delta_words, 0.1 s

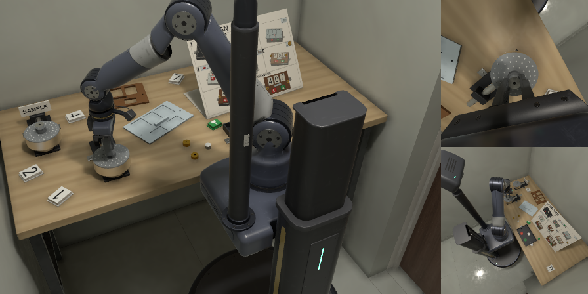R -330 902 1064, 0 100 0, 6 0 -100, 24. Base. Camera 994, 0 64 76, 100 0 0

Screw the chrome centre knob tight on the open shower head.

R up 1 tipaway 0 open 10 B500500500
